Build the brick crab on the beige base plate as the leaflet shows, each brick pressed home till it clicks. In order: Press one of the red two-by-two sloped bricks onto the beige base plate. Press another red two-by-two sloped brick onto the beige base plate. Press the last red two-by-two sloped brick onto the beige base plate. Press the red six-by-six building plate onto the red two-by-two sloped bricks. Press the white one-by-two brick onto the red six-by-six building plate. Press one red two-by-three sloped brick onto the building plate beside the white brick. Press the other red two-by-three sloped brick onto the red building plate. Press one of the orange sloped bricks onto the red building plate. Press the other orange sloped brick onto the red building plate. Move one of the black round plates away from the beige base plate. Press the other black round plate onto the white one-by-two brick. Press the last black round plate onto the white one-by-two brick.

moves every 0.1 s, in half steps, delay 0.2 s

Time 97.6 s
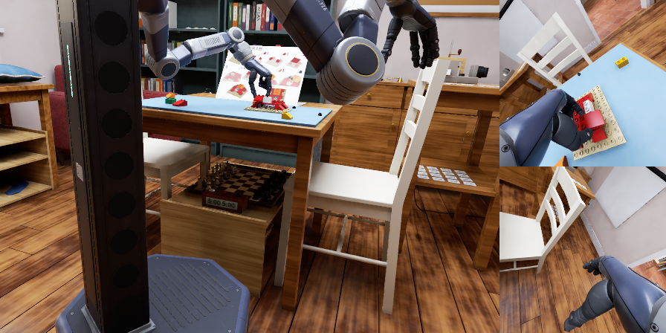C517 R592490459500600500591500542096t515488623i521606624m504606625r487607622l472604602e545497403 L516527586505600501403505522014t515473624i515433625m507455562r490457556l478458551e428501554

L498522496504502498500
L497524497
L497524497501500501500t505461481
hold
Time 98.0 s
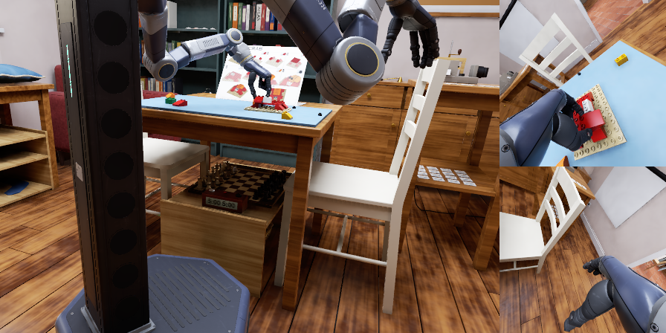C517 R592490459500600500591500542096t515488623i521606624m504606625r487607622l472604602e545497403 L515528586507600505403506523014t515472623i515433624m507455562r490457556l478458551e427502553

hold
hold
L499512499t502479493i504522493
L498502496t500500501i500501500
L498498496t500501500i500499500
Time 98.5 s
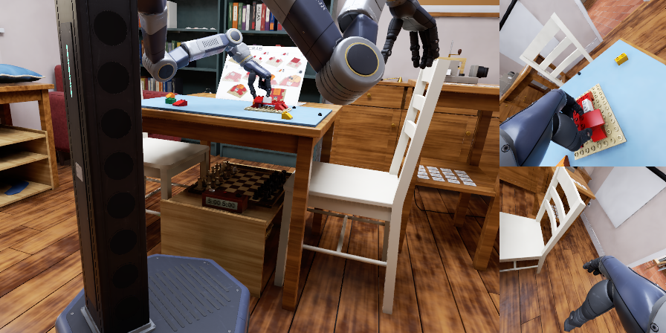C517 R592491459500600500591500542096t515488623i521606624m504606625r487607622l472604602e545497403 L515528586507600506403506523014t515472623i515432625m507455562r490457556l478458551e427502552

L497494497t500502500i500497500
L497478497t500502499i500497500
L497462497t500509500i500492500m500501503r500501502l500501501
L497464497500502500500t500512500i500489500m500501506r500500504l501502505
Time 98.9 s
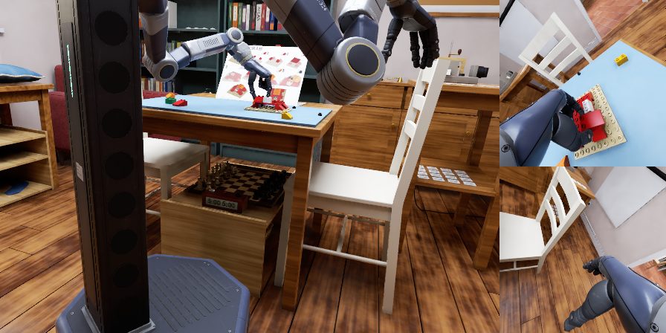C517 R592491460500600500591500542096t515488623i521606624m504606625r487607622l472604602e545497403 L515527586506600505403505523018t515475624i515429625m507455562r490457556l478458551e427502553

L492472500500504500500t500510501i500493500r500501505l500501503
L470482500500508500500t500505501m500500506r500503505l501501505
L442488502499514501500m500500506r500503504l500501504
L415498502499518501500r500502503
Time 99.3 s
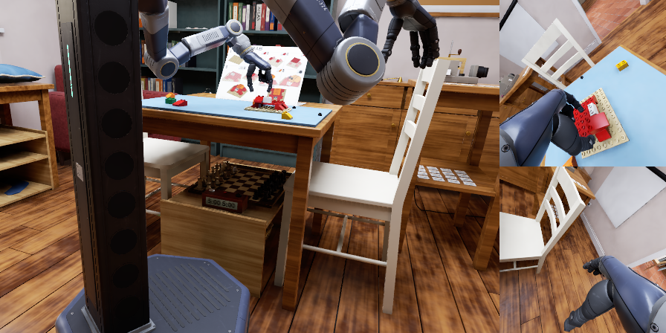C517 R592490460500600500591500542096t515488623i521606624m504606625r487607622l472604602e545497403 L514520586506600505403505525034t515486624i515420625m507456568r490458560l478460555e427500555

L400504501499522501500m500500503r500500502l500501502e450506484
L390508500497524503500r500500502
L385510502497526503500i500499501l501500501
L385510502497526503500
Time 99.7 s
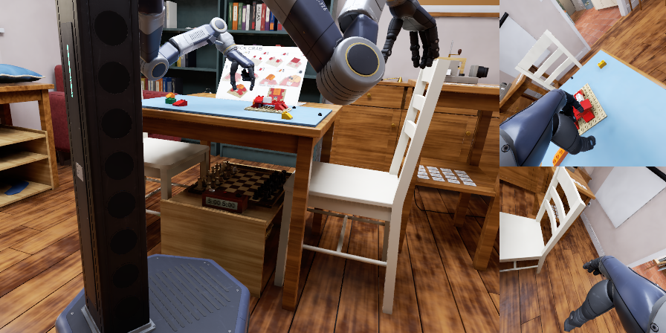C517 R592490460500600500591500542096t515488623i521606624m504606625r487607622l472604602e545497403 L495520586506600504408504538034t515487625i515420625m507456573r490460564l478461559e419501552

L385510502496526504500r500499501e447490490
L385510502496524504500e429474498
L385510502499524504500e416460500
L385510502499524504500e416450500
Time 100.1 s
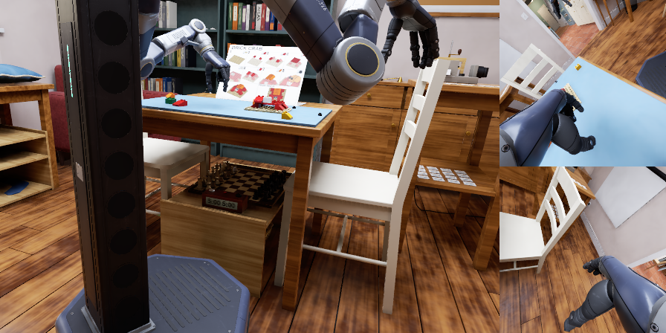C517 R592490460500600500591500542096t515488623i521606624m504606625r487607622l472604602e545497403 L471522586505600501417503555035t515487625i515419626m507456574r490460566l479461559e408501548

L391510501497524503500e422446500
L411514500497520503500e440454497
L433520499497516503500e460466496
L463522499499510501500e476476500
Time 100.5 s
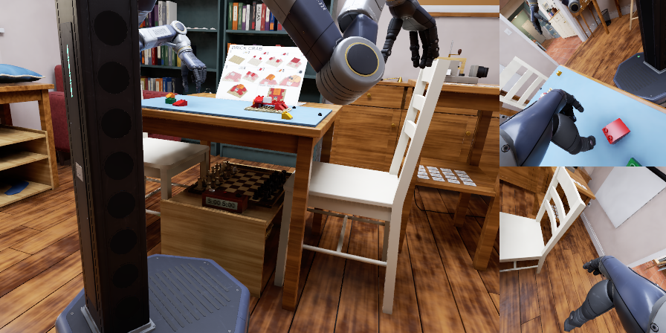C517 R592490460500600500591500542096t515488623i521606624m504606625r487607622l472604602e545497403 L447524586503600500428502569035t515487625i515419626m507456574r490460566l479461559e390492547

L484520499e489488501
L496512499501502501500e497496503
hold
hold
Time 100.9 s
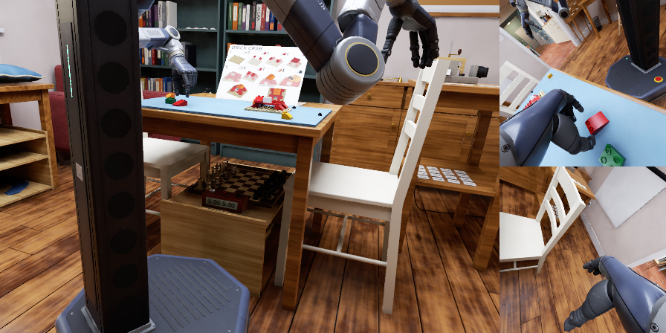C517 R592490460500600500591500542096t515488623i521606624m504606625r487607622l472604602e545497403 L440529586502600499432502573035t515487625i515419626m507456574r490460566l479461559e384487546

hold
L501510499499498501500t500495500i500505500
L504522498
L503528497t500495500i500506500
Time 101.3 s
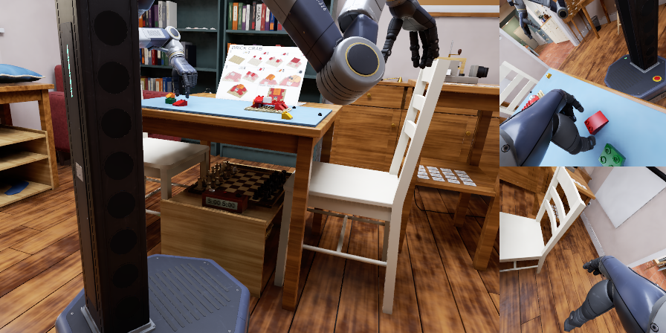C517 R592490460500600500591500542096t515488623i521606624m504606625r487607622l472604602e545497403 L440530586501600499432502573034t515486625i515420626m507456574r490460566l479461559e384487546

L499524499t500496500i500507500
L499514499t500496500i500507500
Lt500496500i500507500
Lt500496500i500508500
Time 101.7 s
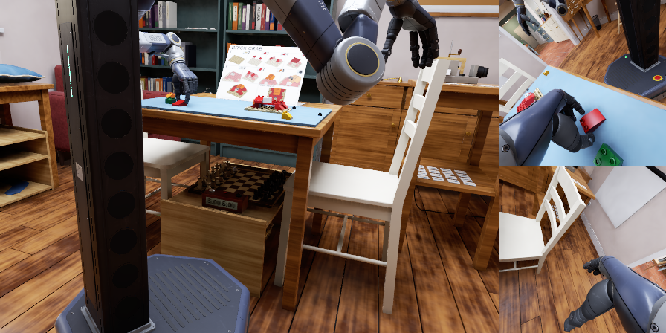C517 R592490460500600500591500542096t515488623i521606624m504606625r487607622l472604602e545497403 L440535586501600499432502573024t515481625i515428626m507456574r490460566l479461559e385489546

Lt500495500i501508500
Lt500495500i501508500
Lt501484496i503517494m500500499r500500499l500500499
Lt503467488i506531485m500500497r500500497l500500497
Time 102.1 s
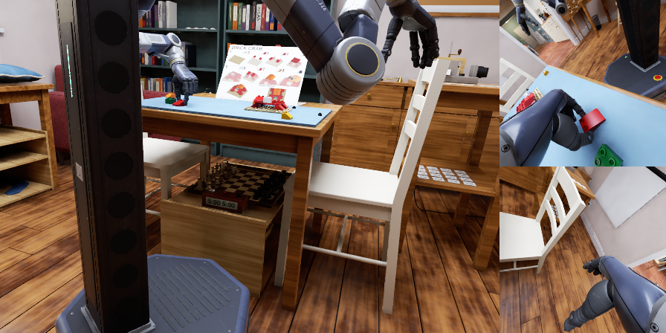C517 R592490460500600500591500542096t515488623i521606624m504606625r487607622l472604602e545497403 L440535586501600499432502573018t515478625i515434627m507456574r490460566l479461559e385489545

Lt505455479i508541475
Li508539478m500500497r500500497
Li509540477m500500497r500500497l501499498
Li509541477m500500497l501499498
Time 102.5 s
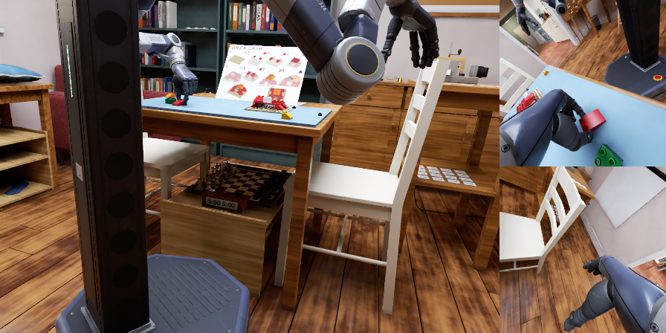C517 R592490460500600500591500542096t515488623i521606624m504606625r487607622l472604602e545497403 L440535586501600499432502573015t515476624i515436625m507456571r490460563l479461557e385489546

Lt506458481i509543476m500500497r500500497l501499498
Lm500500497r500500497l500500498
hold
L499498499m500500497r500499497l500500498
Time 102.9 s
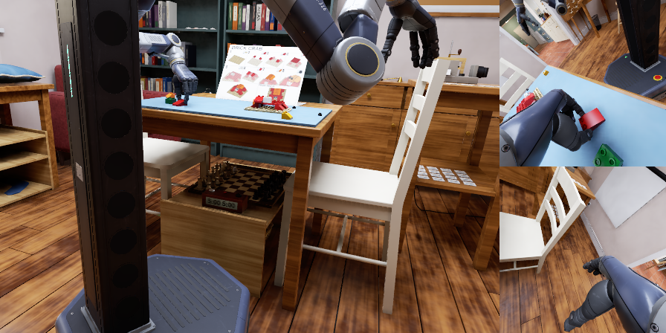C517 R592490460500600500591500542096t515488623i521606624m504606625r487607622l472604602e545497403 L440535586501600499432502573014t515474624i515434625m507456568r490460560l479460554e385489545

L499488499
L501476499
L515458498500496500500m500499498r499499499l500499499
L535448497500494500500e504484520
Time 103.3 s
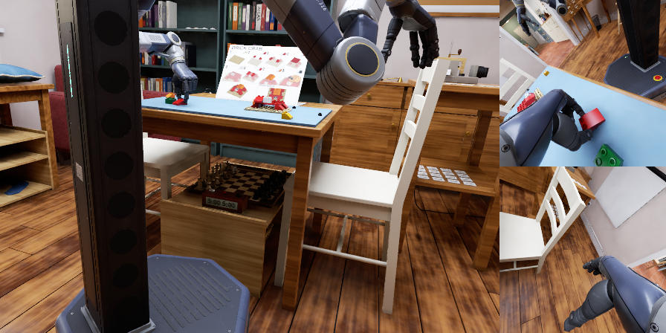C517 R592490460500600500591500542096t515488623i521606624m504606625r487607622l472604602e545497403 L440533586501600499432502573014t515474624i515434625m507456564r490459557l479460552e385488546

L570456494500492500500
L602472492500488500500r500499499l500499499
L618480488500488500500
L623482489501488499500e556498542
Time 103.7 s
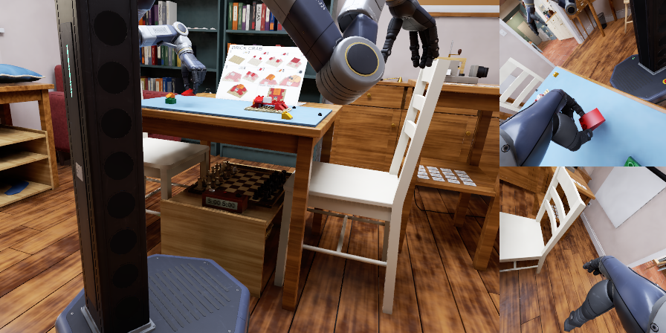C517 R592490460500600500591500542096t515488623i521606624m504606625r487607622l472604602e545497403 L452524586501600498428502570015t515474624i515434625m507455563r490458557l478459552e387486550

L623482489501486499500e559494542
L623482489501486499500e566492543
L623482489501486499500e572490543
L623482489501486499500e577486540
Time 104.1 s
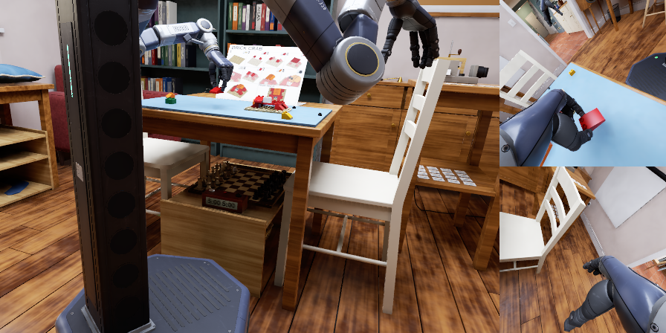C517 R592491460500600500591500542096t515488623i521606624m504606625r487607622l472604602e545497403 L482520583500600498421501561015t515474624i515434625m507455563r490458556l478458551e402486561

L623482489501486499500e583482537
L623482489501486499500e587478532
L621482491501488499500e590476525
L614486493501488499500e589474518
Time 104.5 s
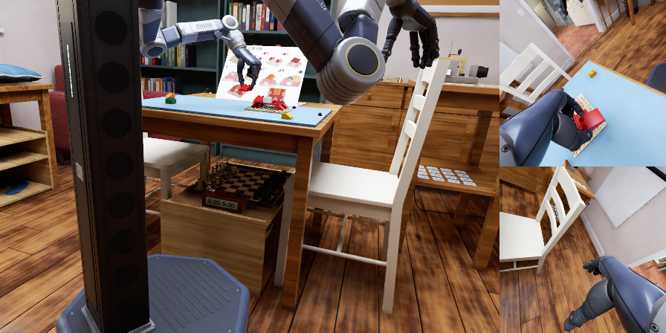C517 R592491460500600500591500542096t515488623i521606624m504606625r487607622l472604602e545497403 L506517582500600498416501554015t515474624i515434625m507455563r490458556l478458551e415483568

L592502494501490499500
L566518495501492499500
L534526498
L508524500
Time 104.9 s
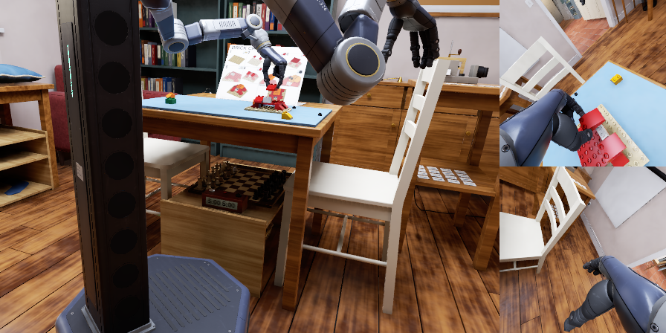C517 R592491460500600500591500542096t515488623i521606624m504606625r487607622l472604602e545497403 L530517580500600498412501547015t515474624i515434625m507455563r490458556l478458551e437478572

L497514500501498499500
hold
L497500500501500499500
hold
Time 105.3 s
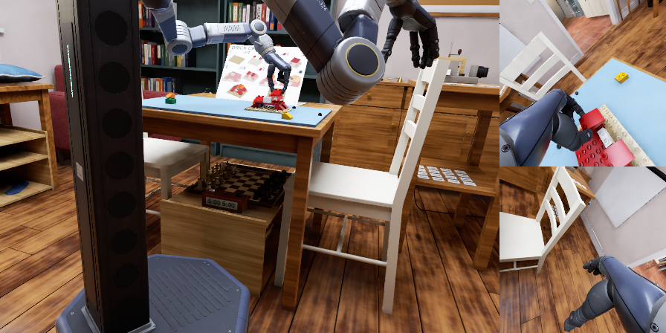C517 R592490460500600500591500542096t515488623i521606624m504606625r487607622l472604602e545497403 L531520580501600499411501546015t515474624i515434625m507455563r490458556l478458551e437479571

L497502500
L497512500
L499522501500498500500
L497524500
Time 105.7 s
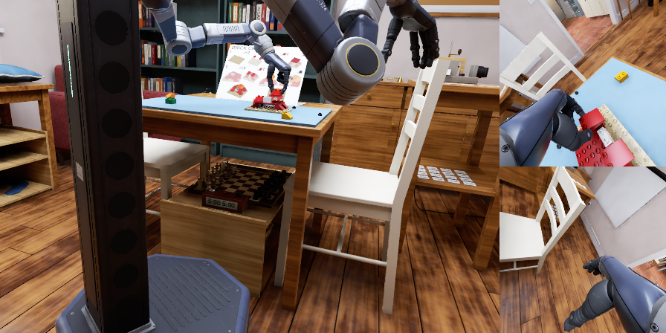C517 R592491460500600500591500542096t515488623i521606624m504606625r487607622l472604602e545497403 L531521580501600499411502546015t515474624i515434625m507455563r490458556l478458551e437480571

L497518500
L497514500
L497510500
hold
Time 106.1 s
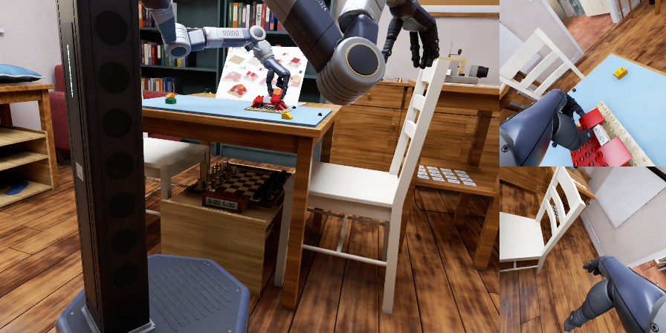C517 R592491460500600500591500542096t515488623i521606624m504606625r487607622l472604602e545497403 L531525580501600499411502545015t515474624i515434625m507455563r490458556l478458551e437482570

hold
L499500499
hold
hold
L499502499
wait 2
L497508497504500498500
L497514497507500498500
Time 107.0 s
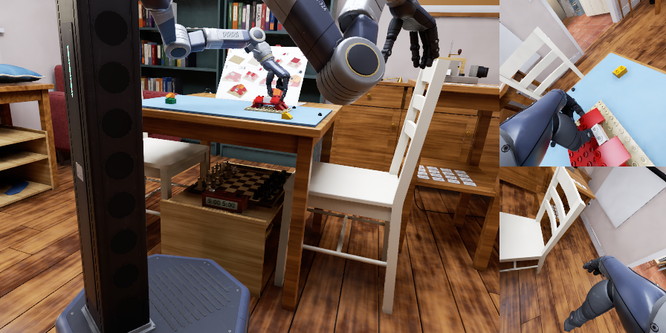C517 R592490460500600500591500542096t515488623i521606624m504606625r487607622l472604602e545497403 L531527580501600499411502545015t515474624i515435625m507455563r490458556l478458551e437483569

L496520496507500498500e491504498
L496524496506500497500
L496524496504500498500
L497526497
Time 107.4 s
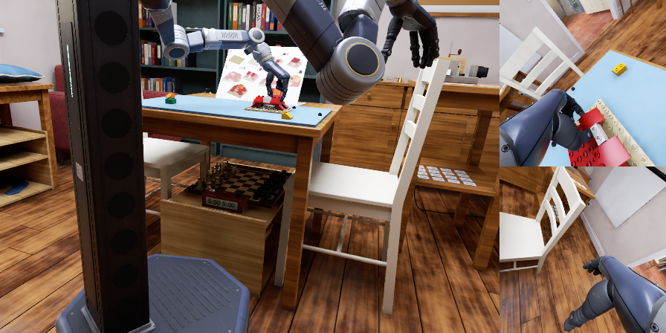C517 R592490459500600500591500542096t515488623i521606624m504606625r487607622l472604602e545497403 L531528580503600503411501545015t515474624i515435625m507455563r490458556l478458551e435483569

L497526497501502501500
hold
hold
hold
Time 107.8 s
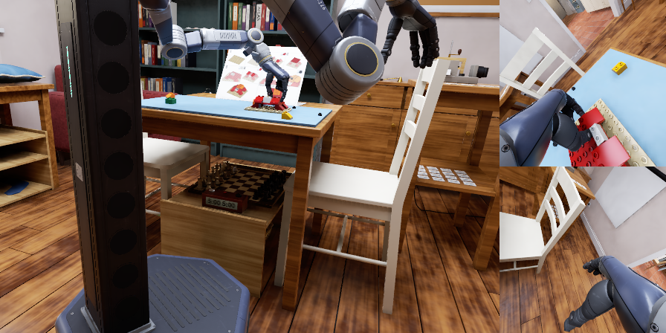C517 R592490459500600500591500542096t515488623i521606624m504606625r487607622l472604602e545497403 L531528580505600506411502545015t515474624i515435625m507455563r490458556l478458551e435484569

L497514497t502477493i504524492
L497504497t499500500i500501500
L497500497t500501500i500498500
L496496499t500502500i500497500
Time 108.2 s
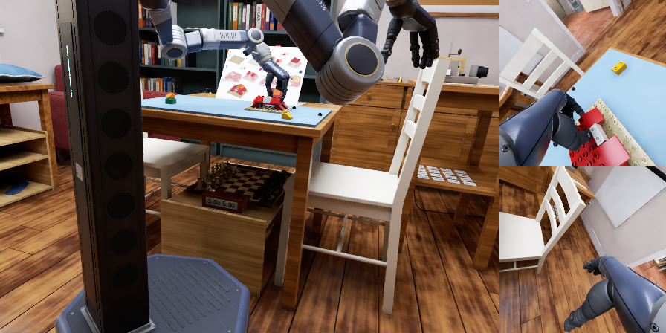C517 R592491459500600500591500542096t515488623i521606624m504606625r487607622l472604602e545497403 L531527580504600506411501545016t515475624i515435625m507455563r490458556l478458551e435483569

L496480499500500500500t500502500i500497500
L497462497t500507500i500493500m500501503r500501502l500501501
L496462499500496500500t500513500i500485500m500501506r500503503l501503503
L492470503500490500500t500519500i500479500r500502506l500501504
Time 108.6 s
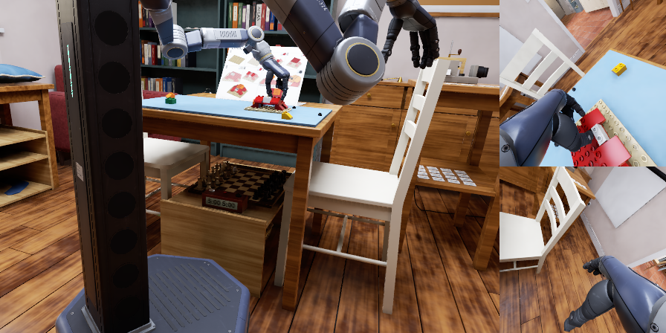C517 R592490460500600500591500542096t515488623i521606624m504606625r487607622l472604602e545497403 L531525580504600506411501545020t515478624i515431626m507455563r490458556l478458551e434483569

L471480514500478500500t500520500i500479500m499500506r500501504l500501503
L448486528499466501500m499500506r500500503l501501506e443506497
L424494539497452500500t500507500r500500502e424514488
L408500549499440501500r500500502e414522476
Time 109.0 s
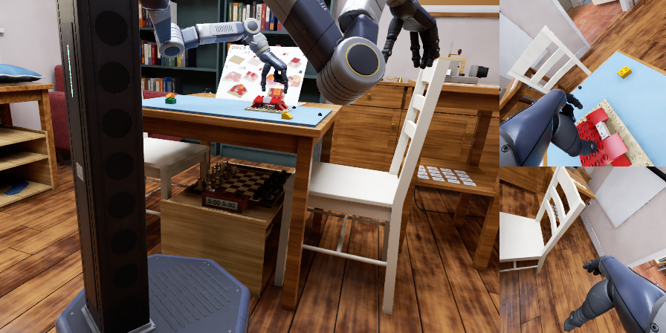C517 R592491460500600500591500542096t515488623i521606624m504606625r487607622l472604602e545497403 L527519582503600506406500534052t514499625i515407626m506456570r490460561l478460555e431482570

L399506552499436501500r500500502e415526466
L398506553499434501500r500500502e423524460
L398506553499434501500r500500502e434524457
L399504555497434500500m500500501r500500502e444524455
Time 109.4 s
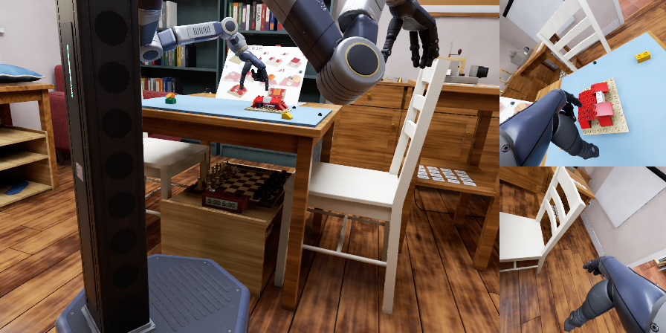C517 R592490460500600500591500542096t515488623i521606624m504606625r487607622l472604602e545497403 L506519593500600505401500490058t514503624i515404626m506456574r490460564l479461559e413486565

L397506555497434500500e454522456
L397506555499432501500e461518460
L398506553499432501500
L398506553499434501500
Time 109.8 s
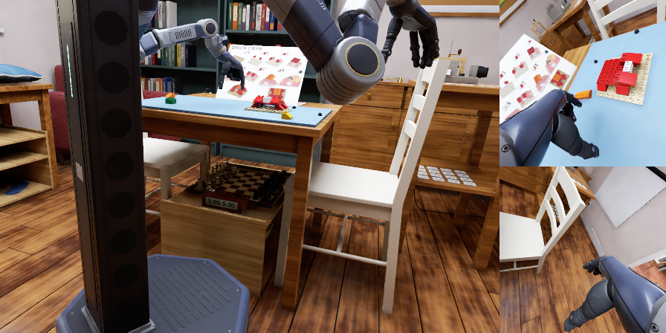C517 R592490460500600500591500542096t515488623i521606624m504606625r487607622l472604602e545497403 L484521605498600502418500443058t514503624i515404626m506456574r490460566l479461559e399492555

L398504556499434501500
L397504558497432500500e488506484
L397506555499432499500e490502491
L397504555500434500500e496500496
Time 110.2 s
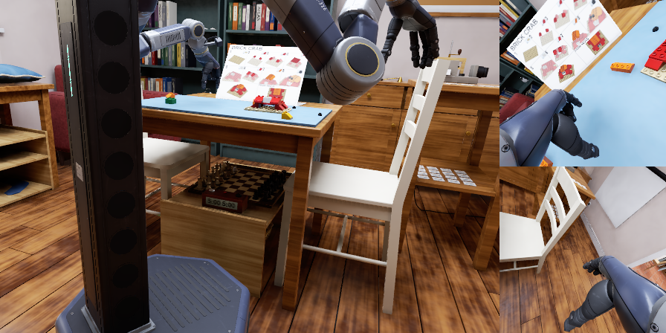C517 R592490460500600500591500542096t515488623i521606624m504606625r487607622l472604602e545497403 L459522619498600499463498407058t514503624i515404626m506456574r490460566l479461559e394496546

L397504555500434500500e502496504
L397504555500434500500e502490513
L399504555500434500500e504488520
L405506552499438499500e507484525
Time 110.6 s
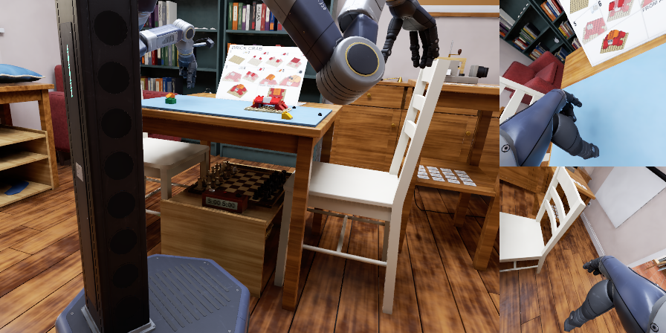C517 R592490460500600500591500542096t515488623i521606624m504606625r487607622l472604602e545497403 L436523631500600498512498401058t514503624i515404626m506456574r490460566l479461559e393495546

L421512542500448500500e508486524
L439518531500460500500
L465520517500474500500
L486518506501486501500
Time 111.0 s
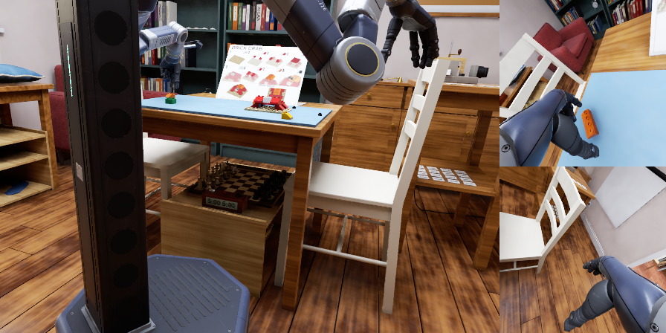C517 R592490460500600500591500542096t515488623i521606624m504606625r487607622l472604602e545497403 L420526639502600497547496412058t514503624i515404626m506456574r490460566l479461559e394493550

L499512499
hold
hold
hold
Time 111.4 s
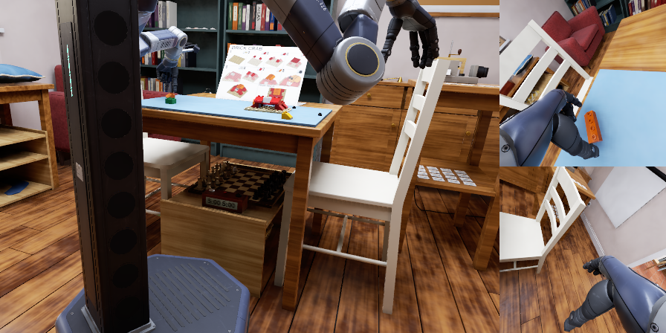C517 R592490460500600500591500542096t515488623i521606624m504606625r487607622l472604602e545497403 L417529641502600497555497417058t514503624i515404626m506456574r490460566l479461559e395493551

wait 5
L500510497t501496500i501503500
L500522497
L500526497t500496500i500503500
L500524497t500496500i500503500
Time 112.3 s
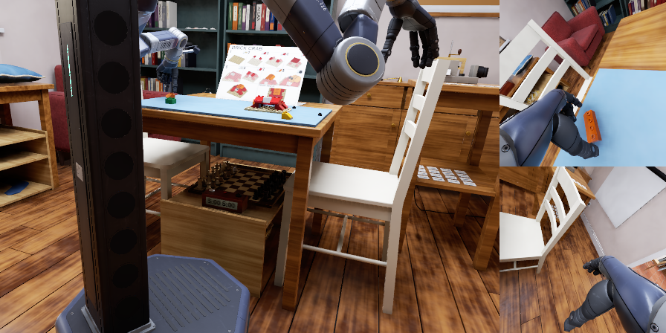C517 R592490460500600500591500542096t515488623i521606624m504606625r487607622l472604602e545497403 L417532641502600497555497417054t515500625i515407626m506456574r490460566l479461559e396494550

L500514497t500496500i500503500
Lt500496500i500503500
Lt500496500i500503500
Lt500496500i500503500
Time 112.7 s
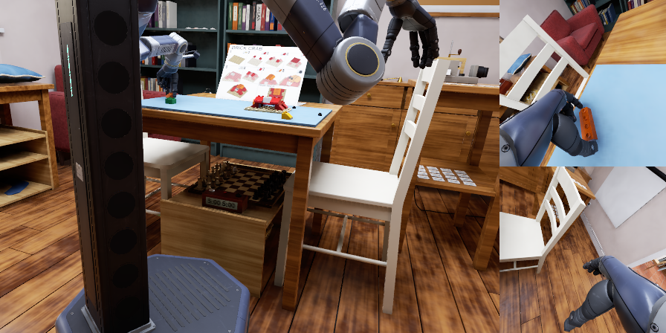C517 R592490460500600500591500542096t515488623i521606624m504606625r487607622l472604602e545497403 L417535641502600497555497417047t515495625i515410626m506456574r490460566l479461559e397495549

Lt500496500i500503500
Lt500496500i500503500
Lt500496500i500503500
Lt500501500i500499500
Lt500490500i500510500m500501498r500499499l500500499
Lt501479498i501521498m500500497r500500497l500500498
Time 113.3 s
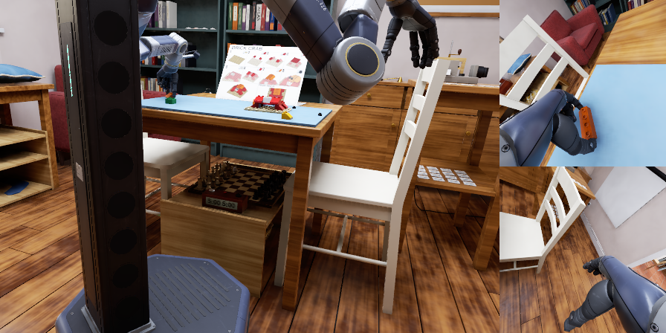C517 R592490460500600500591500542096t515488623i521606624m504606625r487607622l472604602e545497403 L417535641502600497555497417042t515491625i515413626m506456574r490460566l479461559e397495549

Lt502471495i502529496l501500497
Lm500500497r500500497
L499496499t502470494i503530495m500500497r500500497l501499497
L499488499m500500497r500500497
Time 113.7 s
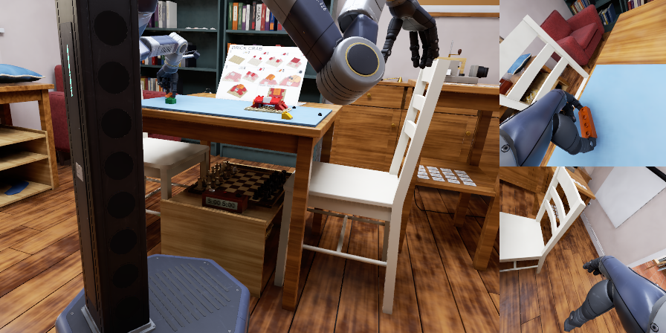C517 R592490460500600500591500542096t515488623i521606624m504606625r487607622l472604602e545497403 L417535641502600497555497417038t515489625i515415626m506456572r490460563l479461557e397495549

L503476497m500500497r500500497l500500498
L519464491500504500500m500500497r500500497l500500498
L539456481500510500500e496490507
L568464470500516500500m500500497r500499498l500499498e503496506
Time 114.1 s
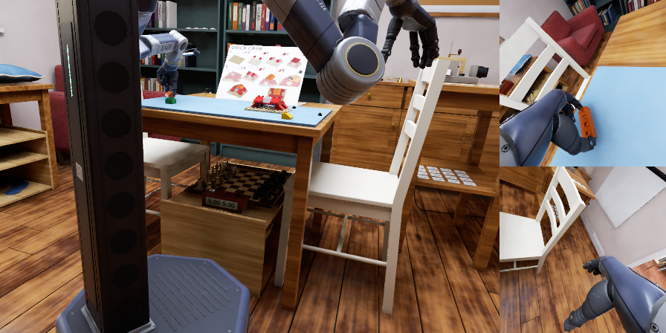C517 R592490460500600500591500542096t515488623i521606624m504606625r487607622l472604602e545497403 L419531640502600498554497416038t515488625i515415626m506456567r490460559l479461554e396494550

L591478459499518499500e516506503
L605486452499520499500m501500497r499499498e524510506
L608486452500522500500e529508510
L609486451500522500500t501471495m500499498r499499499l500499499e530504514
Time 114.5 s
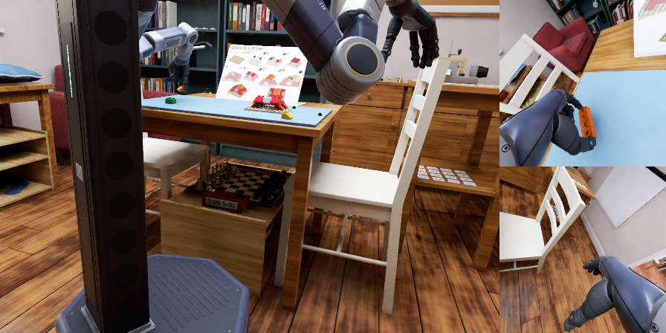C517 R592490460500600500591500542096t515488623i521606624m504606625r487607622l472604602e545497403 L434525634502600497545497411038t515488624i515415626m506456565r491459558l479460552e398494551

L609486451500522500500e534500520
L609486451499522499500e539498522
L609484451499522499500t501471494r500498499l500499499e545494525
L609484453500522500500e548492527
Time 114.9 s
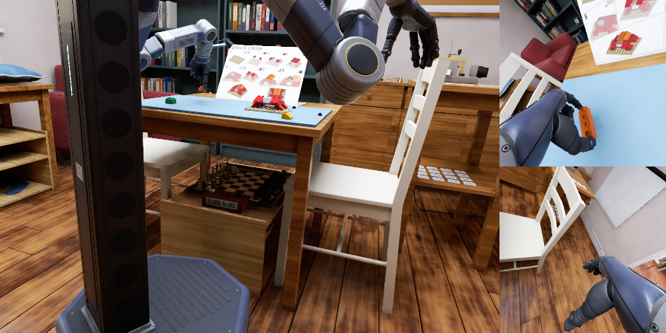C517 R592490460500600500591500542096t515488623i521606624m504606625r487607622l472604602e545497403 L461522622501600497527497404038t515488625i515415626m506455562r490459556l478459551e406495555

L608486452500522500500e552490528
L609486451499522499500e558488528
L608484452500522500500e564484525
L608484452501522499500e568482523
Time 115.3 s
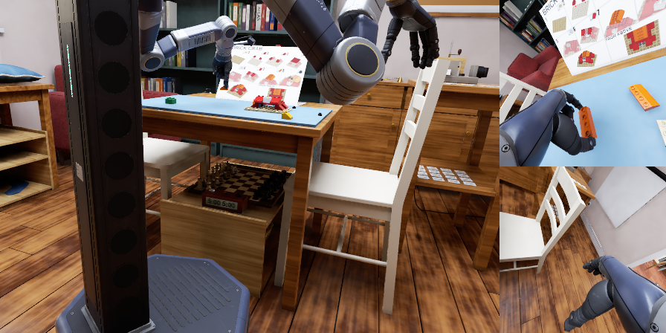C517 R592491460500600500591500542096t515488623i521606624m504606625r487607622l472604602e545497403 L482520613500600497513497401038t515488624i515415626m506455562r490457556l478458551e415494559

L608486452501522499500e570480520
L605486452499522499500e574478516
L600486455499520499500e573476512
L584498460500516500500
